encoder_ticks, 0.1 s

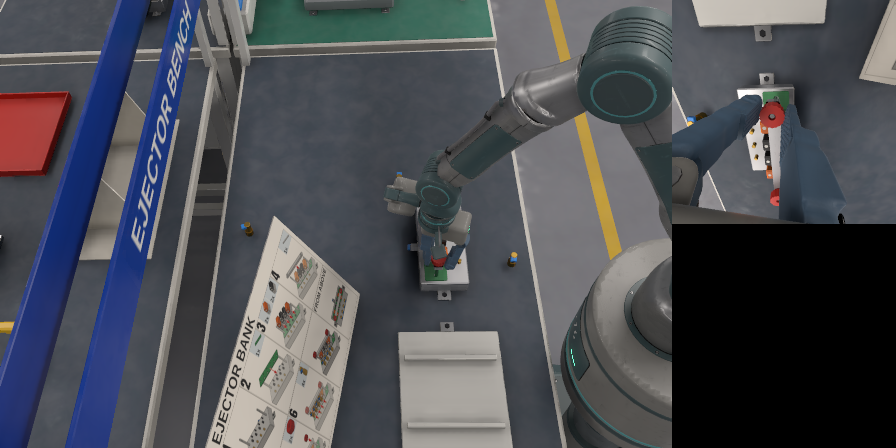R joints 13 29 124 1 27 85, 465 -96 107, 1 1 -100, 99 -16 1, 28. Torso joints 269. Base. Camera 469 581 1227, 15 -54 -83, -98 -18 -6
2194,2378,3453,2064,2354,3014,28,269,0,0,2048

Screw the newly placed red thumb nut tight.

2205,2376,3455,2061,2358,3331,18,269,0,0,2048
